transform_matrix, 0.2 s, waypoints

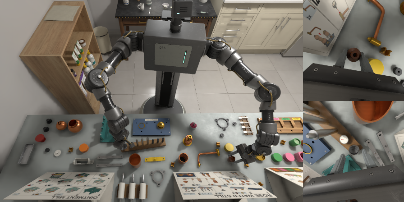R 610 -248 86, 0 0 -100, 96 -27 0, 52. L 606 453 31, 17 -47 -86, -94 -35 0, 37. Base. Camera 911 -43 1090, -54 -6 -84, -12 99 1
right matrix: 0.267 0.964 0.001 0.610 0.964 -0.267 0.000 -0.248 0.000 0.001 -1.000 0.086; gripper: 0.052
left matrix: 0.304 -0.937 0.172 0.606 -0.809 -0.349 -0.473 0.453 0.503 0.005 -0.864 0.031; gripper: 0.037
base: 0.000 0.000 0.000

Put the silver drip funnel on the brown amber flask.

right matrix: 0.268 0.964 0.001 0.610 0.964 -0.268 0.000 -0.248 0.000 0.001 -1.000 0.086
left matrix: 0.303 -0.937 0.173 0.605 -0.809 -0.349 -0.472 0.452 0.503 0.003 -0.864 0.044; gripper: 0.028
